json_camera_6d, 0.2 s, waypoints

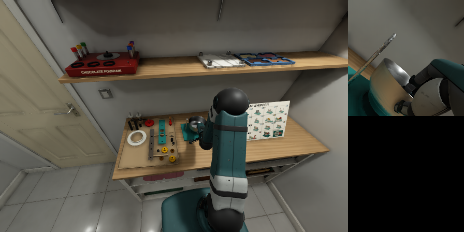R 188 106 895, 5 28 96, 7 -96 28, 0, tips 15 40 124, 21 52 125, 6 54 125. Base. Head -7 44. Camera 800, 0 -72 -69
{"arm": {"position": [0.188, 0.106, 0.895], "rotation": [-0.996, -0.049, 0.071, 0.067, -0.957, 0.281], "gripper": 0.000, "thumb": [0.015, 0.040, 0.124], "index": [0.021, 0.052, 0.125], "middle": [0.006, 0.054, 0.125]}, "base": [0.000, 0.000, 0.000], "head": [-0.130, 0.765]}

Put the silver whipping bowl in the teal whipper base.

{"arm": {"position": [0.189, 0.110, 0.896], "rotation": [-0.996, -0.045, 0.075, 0.063, -0.962, 0.265], "gripper": 0.000, "thumb": [0.023, 0.075, 0.104], "index": [0.019, 0.029, 0.112], "middle": [0.005, 0.038, 0.116]}, "base": [0.000, 0.000, 0.000], "head": [-0.130, 0.765]}
